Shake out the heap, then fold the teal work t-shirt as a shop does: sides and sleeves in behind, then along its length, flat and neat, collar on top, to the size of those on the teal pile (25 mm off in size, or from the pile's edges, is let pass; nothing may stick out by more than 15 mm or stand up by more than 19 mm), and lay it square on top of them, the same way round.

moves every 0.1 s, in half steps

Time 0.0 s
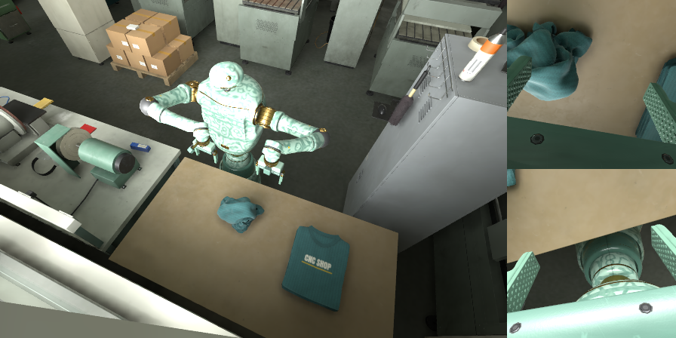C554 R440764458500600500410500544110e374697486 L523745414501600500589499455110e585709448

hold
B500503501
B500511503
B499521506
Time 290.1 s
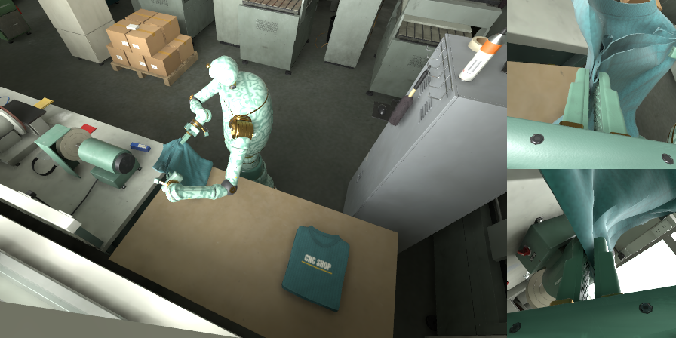C554 R395771492438543434548453426007e402772592 L388771437457543580565454560007e472779420

hold
hold
hold
hold
hold
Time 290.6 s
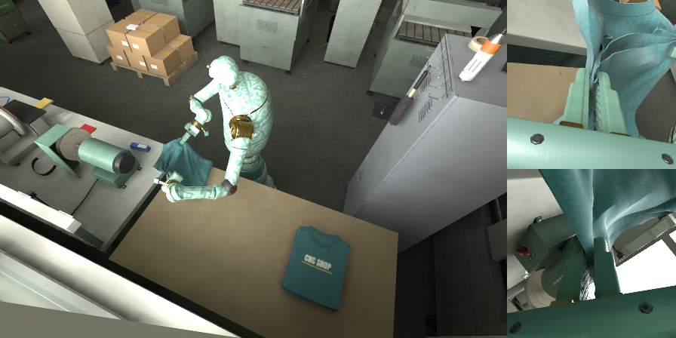C554 R395771492439543434548453426007e402772591 L388772437457543580565454560007e471779420

hold
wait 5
R500494502502498502500 L502494500500498502500
R500488502501498504500 L502488500501498504500e494506511
R495478503500496508500 L502478500503498507500e487512520
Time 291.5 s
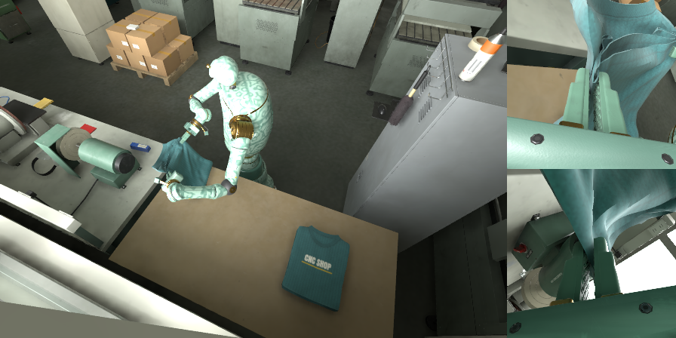C554 R394770492438542433550455426007e402771592 L388770437456541580566455560007e471780421

R493470503500494510500 L502468502502496511500e485514523
R489460506501492515500 L501462504501494515500e484516525
R484454507500490516500 L501456504502494517500e487512522
R482452506500490518500 L499452506502492517500
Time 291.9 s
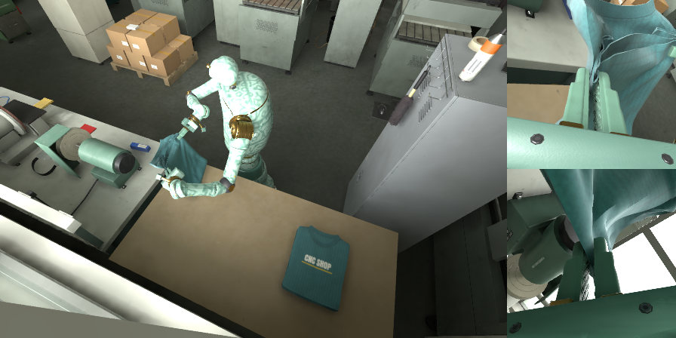C554 R392762493439536430558460429007e398766594 L388762438449536578567460562007e468783426

R480452508500490516500 L496454507502492517500
R479454510499488516500 L496456507502492517500
R477458509499488516500 L494458509500494516500
R477460511499490516500 L494460509500492516500
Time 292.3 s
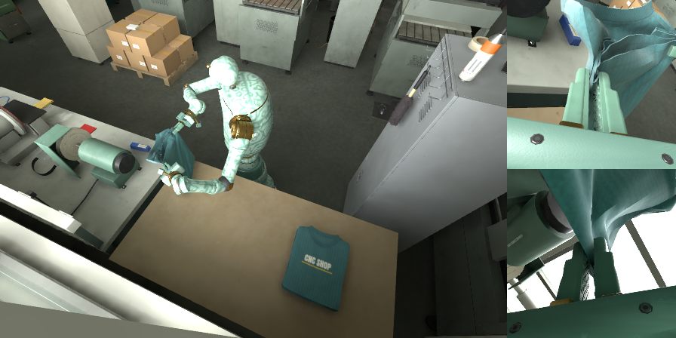C554 R387752494440528425568468434007e393757601 L387753439440528575568468566007e466784429

R477460511499490514500 L494462511501492515500
R474462515499488514500 L493464515501492515500
R471464518499488514500 L489464520499492514500
R468466524499490512500 L488466526499492512500
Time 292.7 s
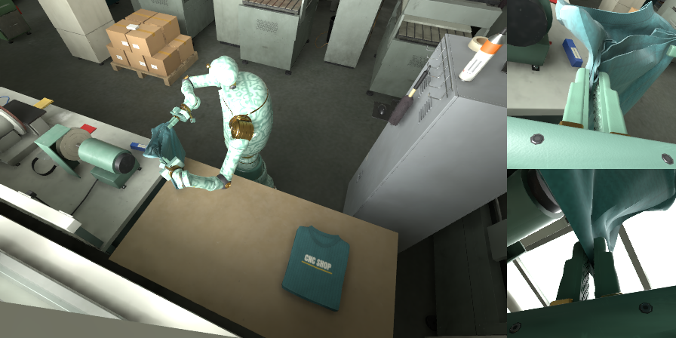C554 R381745497444521420577476440007e392748610 L385745443433521571567476570007e462785434

R467466530497490512500 L485466530499492512500e471508537
R466466533497488512500 L484468533499490512500e468508544
R466468535497488512500 L484470537499490512500
R466472535497490512500 L483474539499492512500
